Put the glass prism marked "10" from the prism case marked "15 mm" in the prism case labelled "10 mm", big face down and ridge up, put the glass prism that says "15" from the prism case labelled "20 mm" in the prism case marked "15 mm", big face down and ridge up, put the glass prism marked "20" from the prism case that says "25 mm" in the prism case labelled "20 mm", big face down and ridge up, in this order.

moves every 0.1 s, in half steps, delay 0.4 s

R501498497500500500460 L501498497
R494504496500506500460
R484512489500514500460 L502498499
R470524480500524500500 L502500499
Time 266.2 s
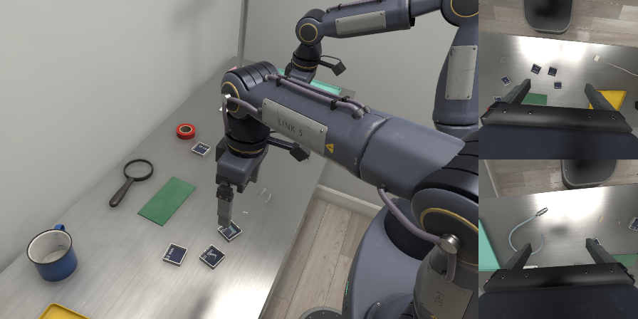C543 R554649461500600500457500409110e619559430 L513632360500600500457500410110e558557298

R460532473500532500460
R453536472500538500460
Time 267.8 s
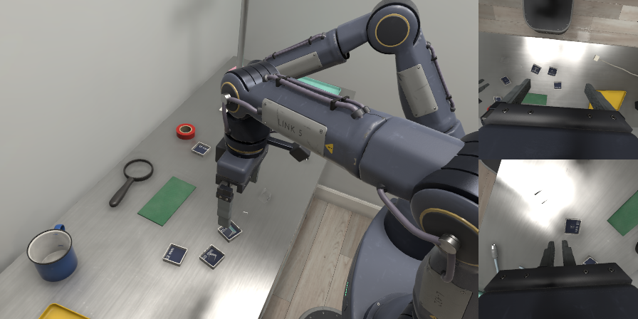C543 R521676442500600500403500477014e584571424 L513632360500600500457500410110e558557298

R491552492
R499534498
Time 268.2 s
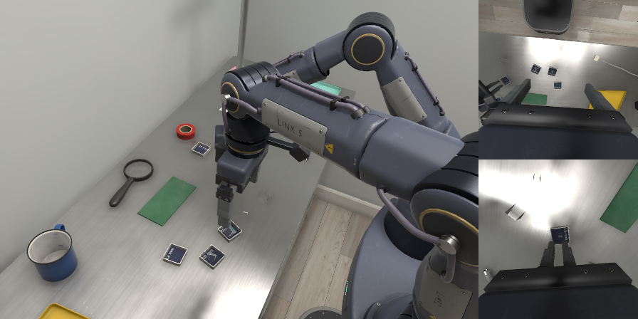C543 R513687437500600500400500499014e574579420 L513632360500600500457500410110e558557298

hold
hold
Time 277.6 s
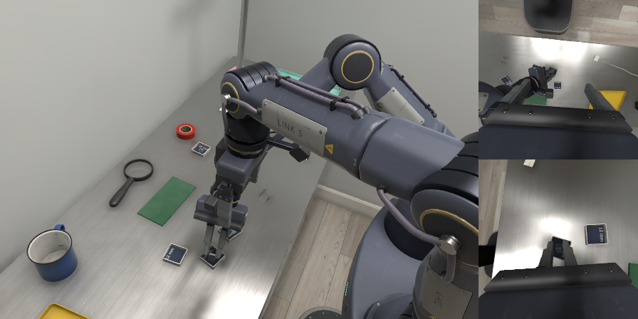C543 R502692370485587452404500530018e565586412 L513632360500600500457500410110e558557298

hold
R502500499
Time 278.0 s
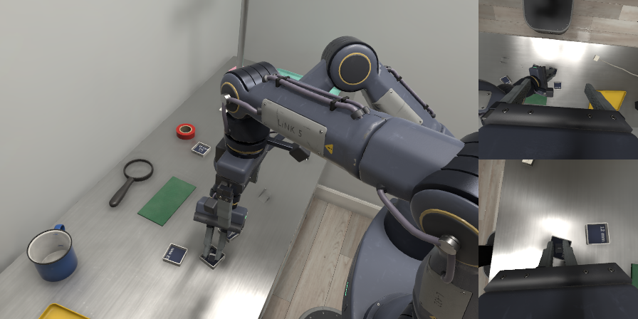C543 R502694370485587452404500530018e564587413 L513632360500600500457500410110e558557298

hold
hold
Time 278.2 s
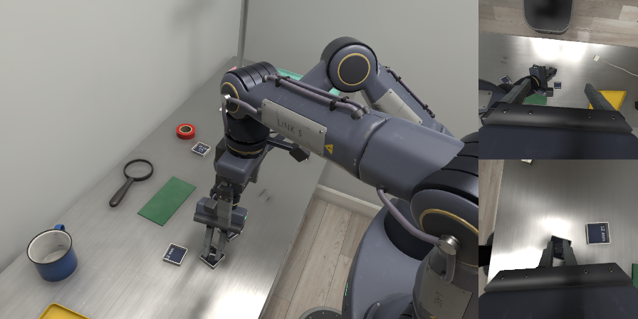C543 R502695370485587452404500530018e564587413 L513632360500600500457500410110e558557298

hold
hold
R502476499500500500497
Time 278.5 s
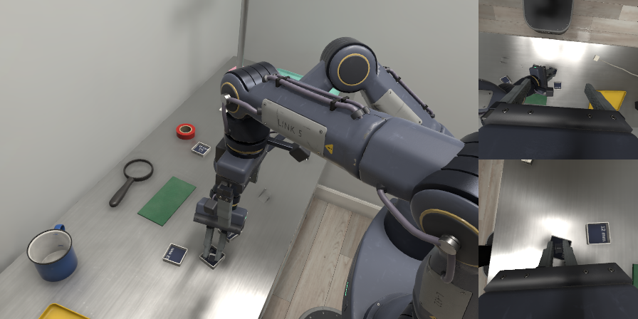C543 R502695370485587452404500530018e563588413 L513632360500600500457500410110e558557298

R503452503
R506434519500504500500
R509436539500506500500
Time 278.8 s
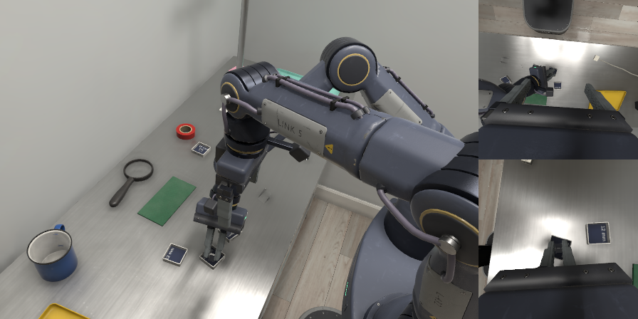C543 R502695370485587452405500530014e563588413 L513632360500600500457500410110e558557298

R513454570500510500500
R517480594500514500500
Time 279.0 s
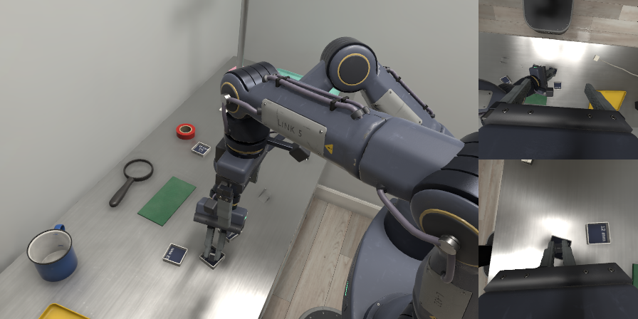C543 R502694370486587452404500530014e564587412 L513632360500600500457500410110e558557298

R521496607500516500500
R520498609500516500500
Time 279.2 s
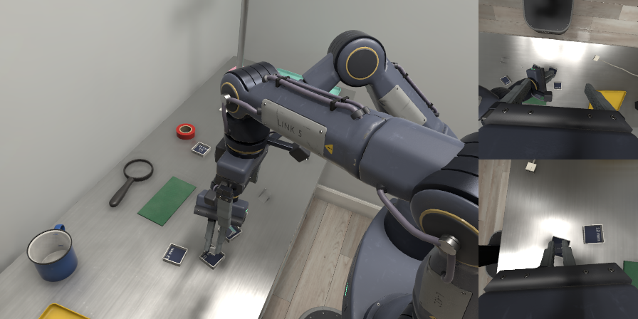C543 R502687372485587453405500531014e567583412 L513632360500600500457500410110e558557298

R522500609500516500500
R521498607500516500500
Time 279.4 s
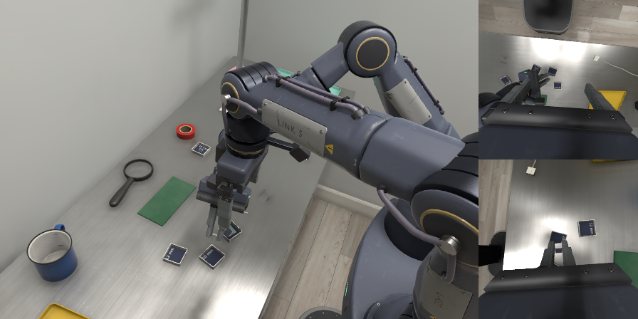C543 R503682376484587453405500532014e571579415 L513632360500600500457500410110e558557298

R520498603500516500500
R518500606500516500500
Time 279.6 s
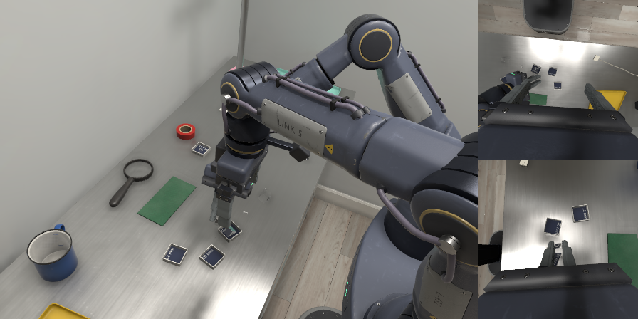C543 R505681389481587454408500539014e574578420 L513632360500600500457500410110e558557298

R518502606500516500500
R518504599500516500500
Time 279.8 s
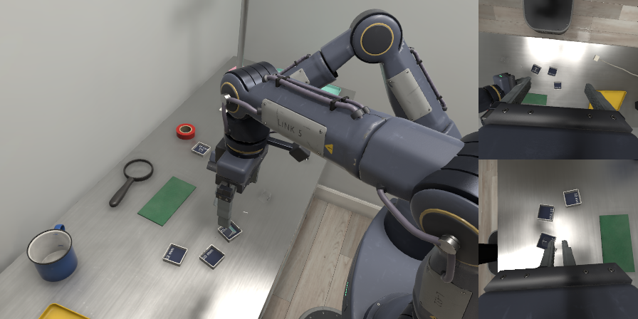C543 R506681398479587455410500543014e578577426 L513632360500600500457500410110e558557298

R517518581500512500500
R512534561500510500500
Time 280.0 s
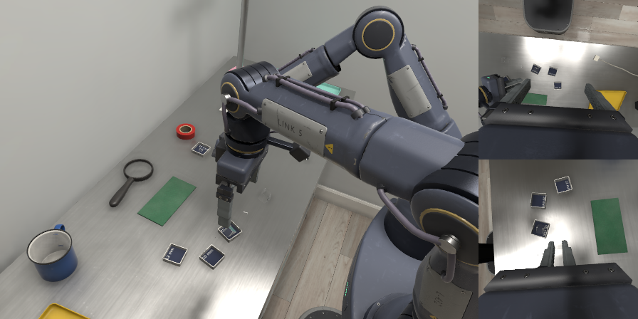C543 R508681411476587456413500549014e580577430 L513632360500600500457500410110e558557298

R508544531
R504540511
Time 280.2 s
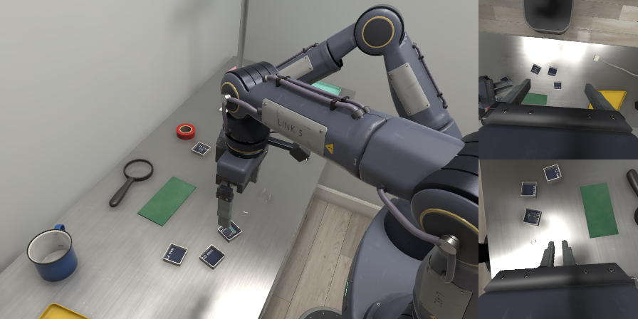C543 R510681423473587458416500554014e583578434 L513632360500600500457500410110e558557298

R500524500503500501500
hold
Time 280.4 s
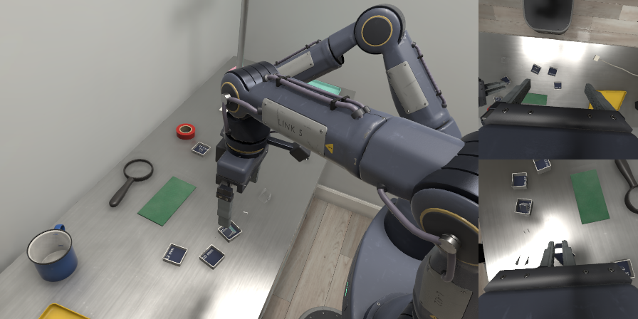C543 R511683432471587459419500558014e584579438 L513632360500600500457500410110e558557298

R501498497
hold
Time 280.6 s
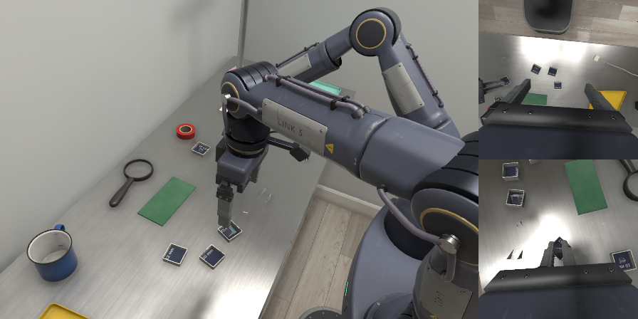C543 R512688436470586459420501560014e583582441 L513632360500600500457500410110e558557298

hold
hold
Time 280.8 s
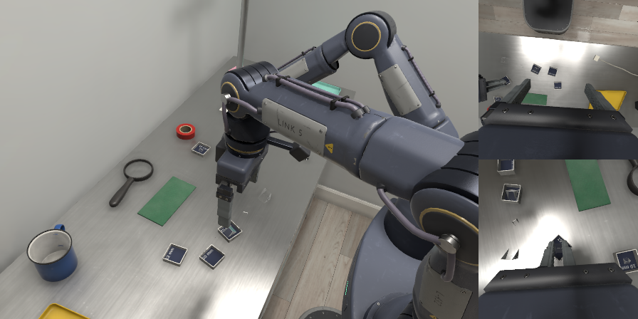C543 R512691436470587460420500560014e582584442 L513632360500600500457500410110e558557298

R502500499
R501502497
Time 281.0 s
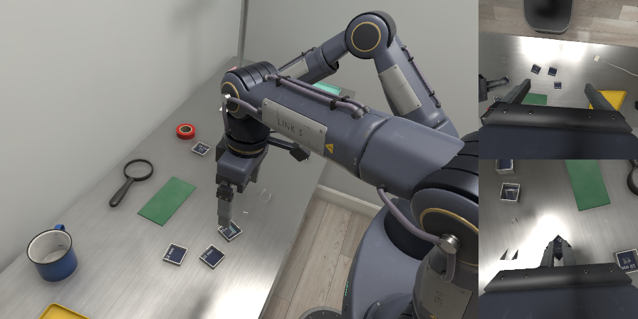C543 R512691436470587460420500560014e582584441 L513632360500600500457500410110e558557298

R501506497
R501506497
R500506500
R500506500
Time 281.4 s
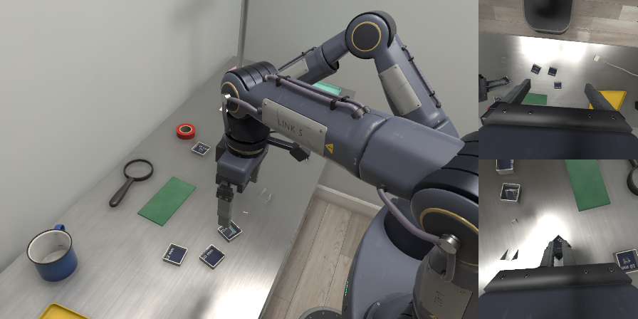C543 R512691436470587460420500560014e582584441 L513632360500600500457500410110e558557298

R502506499
R501506497
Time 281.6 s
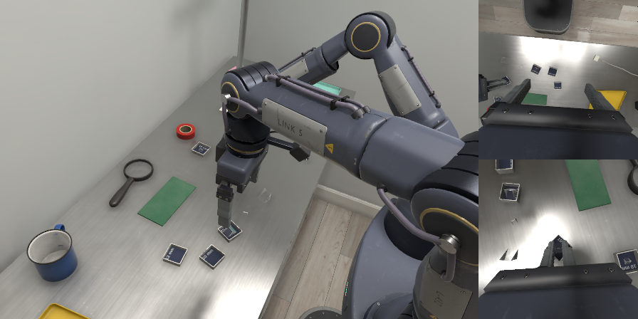C543 R512691436470587460420500560014e582584441 L513632360500600500457500410110e558557298

R501508497
R502508499
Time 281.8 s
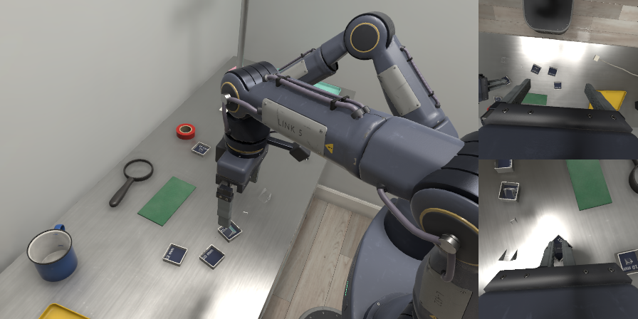C543 R512692436470587460420500560014e581585442 L513632360500600500457500410110e558557298

R502504499500500500505
hold
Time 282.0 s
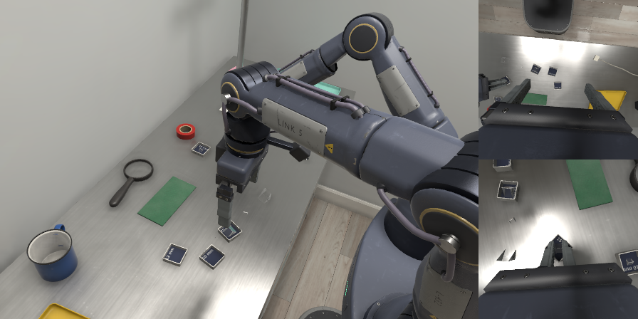C543 R512693436470587460420500560014e581585442 L513632360500600500457500410110e558557298

hold
hold
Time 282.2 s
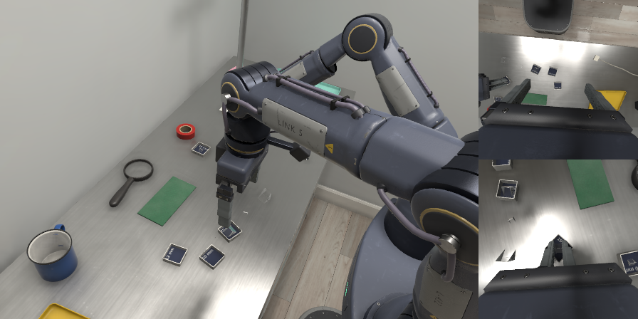C543 R512694436470587460420500560014e581586442 L513632360500600500457500410110e558557298

hold
hold
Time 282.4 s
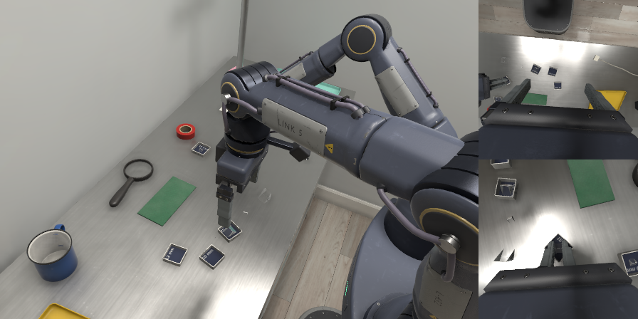C543 R512695436470587460420500560014e580586442 L513632360500600500457500410110e558557298

hold
hold
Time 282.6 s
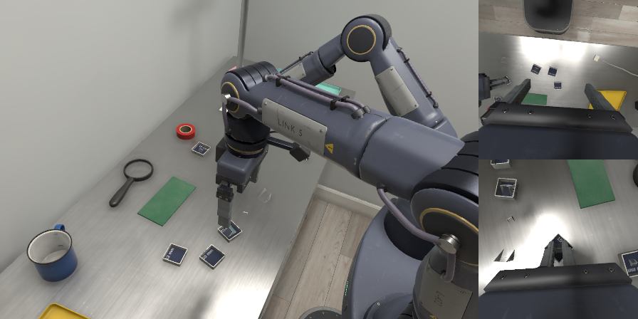C543 R512695436470587460420500560014e580586442 L513632360500600500457500410110e558557298

R502478499e509492501 L503512508500492500460
R502456499 L501526516500482500460
R507432502500498500500 L502542525500472500460
R516420503502494499540 L502552531500466500500
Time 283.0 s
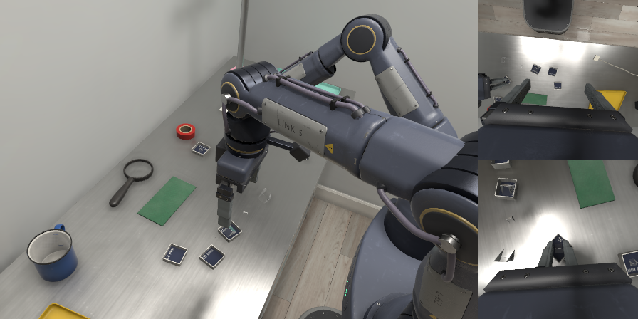C543 R512695436470587460420500560019e580586442 L513632360500600500457500410110e558557298

R533416510503484497540 L503558533501462502460
R552422516505476496540 L503560535501462502460
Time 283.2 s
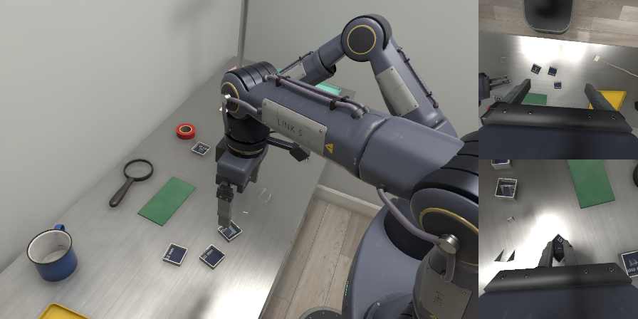C543 R512693436470587460420500560019e581586442 L513632361500600500459500409110e558557298

R565428523507470496540 L501560535500462500460
R571430525509466495540 L502560537502462499500
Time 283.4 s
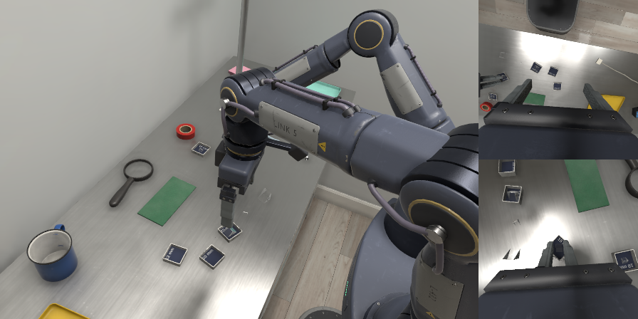C543 R512687436470587460420500560019e584582441 L513637363500600500468500405097e556557301

R575432523509464495532 L502558537503460501500
R573434522509466495500 L503558535501462502500
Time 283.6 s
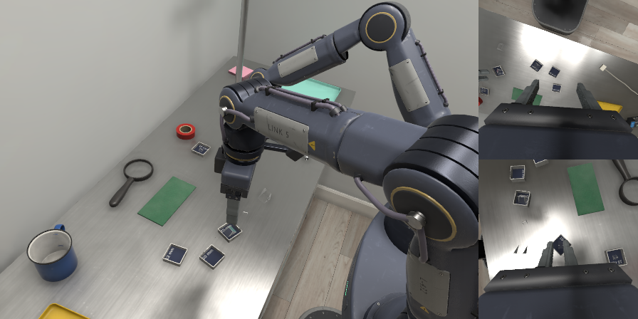C543 R515678437473587460417500556019e588577439 L513643367500600500481500402068e554558305

R571434523509468495500 L501560535500462500500
R565440523509470497500 L501560535500462500500
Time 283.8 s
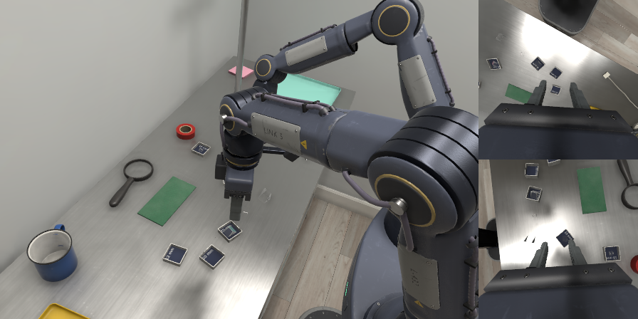C543 R521671440478589460412499548048e593573438 L513649371500600499495499400039e552559310

R550454517508476497500 L501558535501462502500
R535468511504482499500 L503558535501462502500
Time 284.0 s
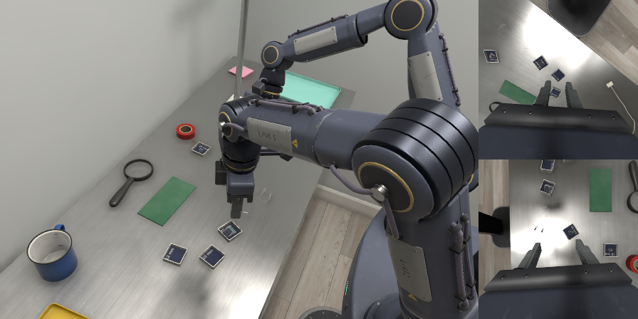C543 R528664442484590460407499536076e599569437 L513655375500600500509500400028e550561315

R518484504 L501560534503462501500
L501562534502462499500
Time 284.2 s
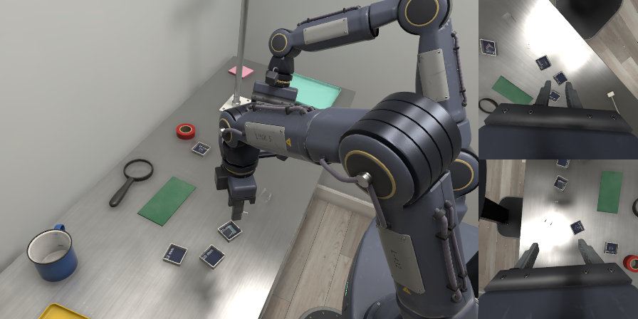C543 R536657445490592462403500525080e604566436 L513662379500600500523499403028e548563321

R501498497501500497500 L501566529500468500500
L501568521501478502500
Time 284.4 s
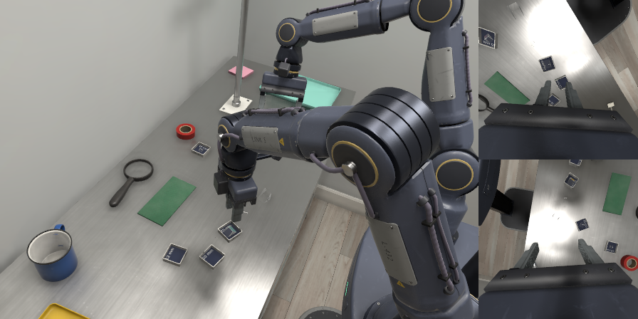C543 R541652447493593464401499516080e608564435 L513668382500600499536499407028e546566327

R501498497500500500500 L501562510501488502500
L501548502
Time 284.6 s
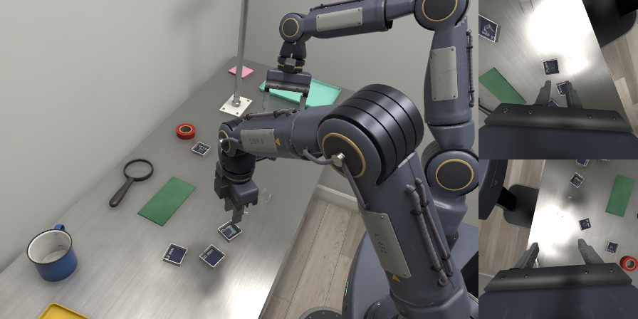C543 R543650448495593464401499512080e610564435 L513675386500600500549500413028e545568333

L501526497
L501508497502500499500
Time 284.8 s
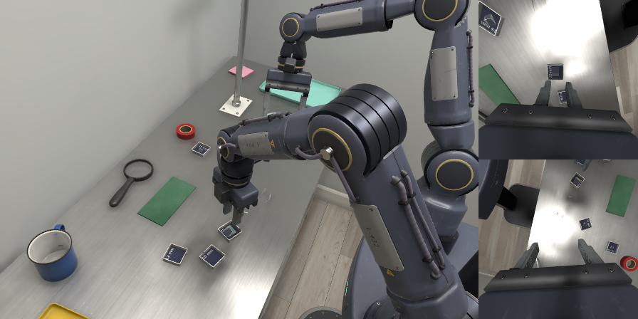C543 R543650448495593464401500512080e609564435 L513680389500600500557499418028e544572339

L501498497
hold
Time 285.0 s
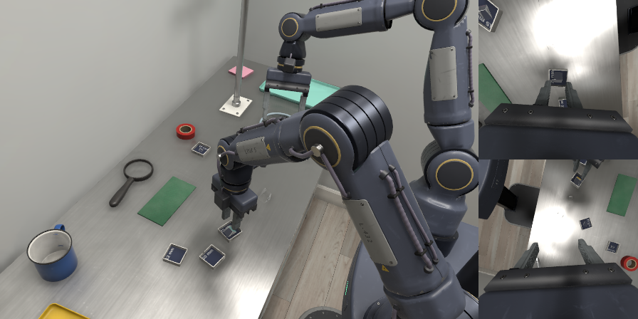C543 R543650448496593464401500512080e609564435 L512689391500600499563500423028e543575343

hold
hold
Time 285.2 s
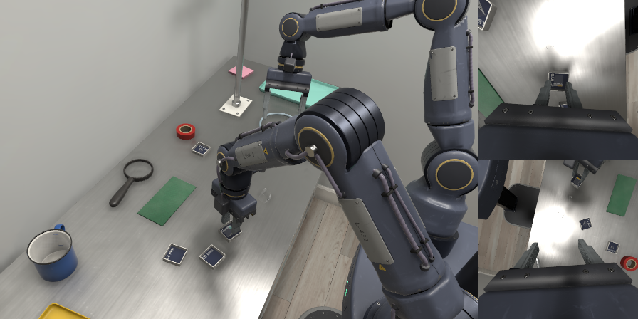C543 R543650448496593464401500512080e609564435 L512692391500600499564500423028e542577345

hold
R501498496 L501496497
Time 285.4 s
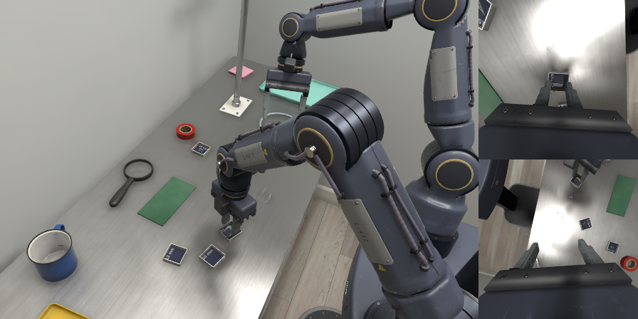C543 R543650448496593464401500512080e609564435 L512692391500600500564500423028e542577345

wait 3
L501500497
L501502497
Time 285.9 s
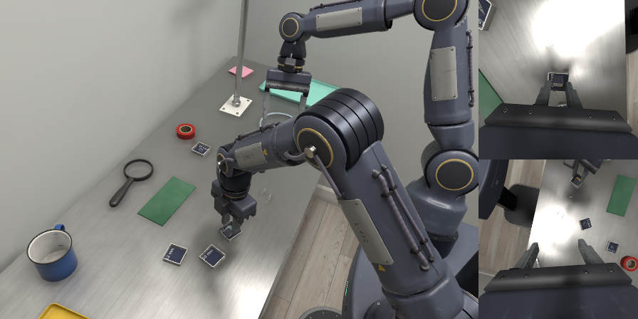C543 R543650448496593464401500512080e609564435 L513692391500600500564500423028e542577344

L501504497
L499506498
L499506498
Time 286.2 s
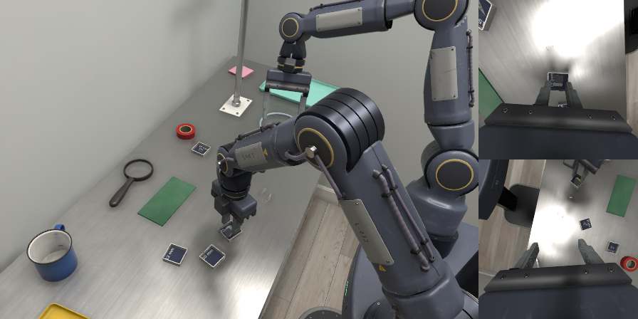C543 R543650448496593464401500512080e609564434 L513692391500600500564500423028e542577344

L502506499
L502506499
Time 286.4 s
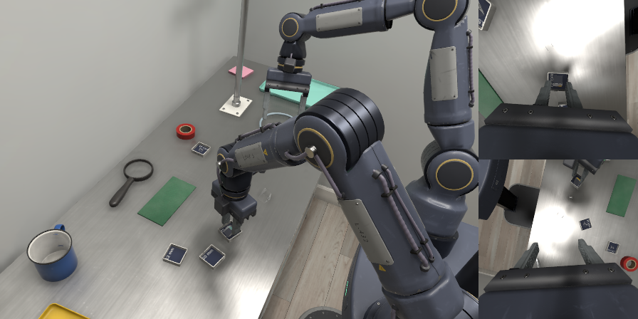C543 R543650448496593464401500512080e609564434 L513692391500600500564500423028e542577344

L501506497
L501506497
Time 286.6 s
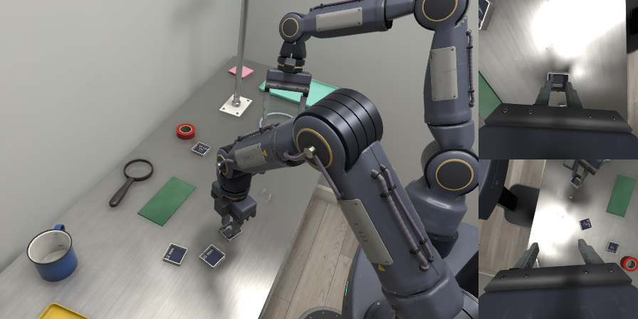C543 R543650448496593464401500512080e609564434 L512693391500600500564500423028e542577345

L501504497
hold
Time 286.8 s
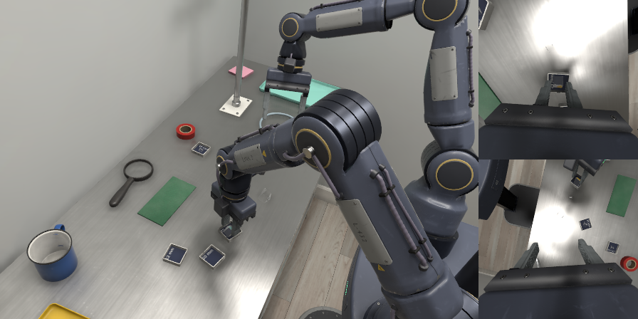C543 R543650448496593464401500512080e609564434 L513694391500600500564500423028e541578345

hold
L501498497500500500488
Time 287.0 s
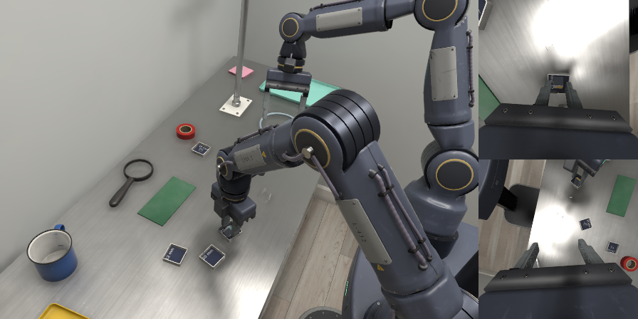C543 R543650448496593464401500512080e609564434 L512694391500600500564500423028e541578345

hold
hold
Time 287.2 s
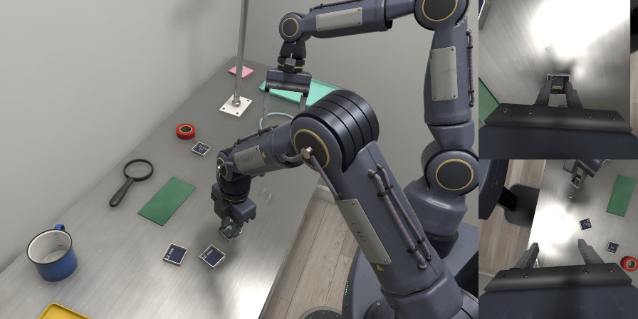C543 R543650448496593464401500512080e609564434 L513695391500600500564500423028e541579346

hold
hold
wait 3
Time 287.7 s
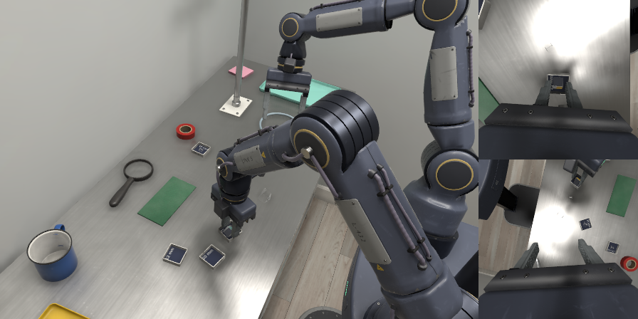C543 R543650448496593464401500512080e609564434 L513695391500600500564500423028e541579346

L501480497
L499460496500498500500
L492446482500494500500
L481448462500488500500
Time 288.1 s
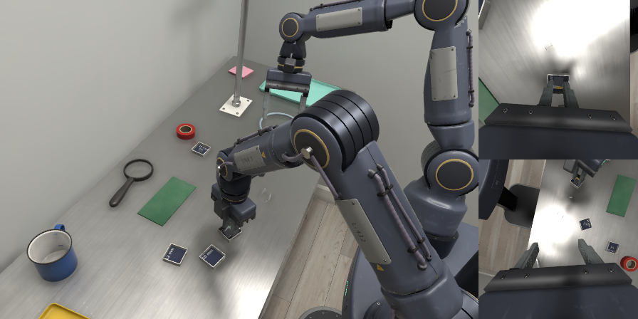C543 R543650448496593464401500512080e609564434 L513695391500600500564500423019e541578346

L467464439500482500500
L460488425500478500500
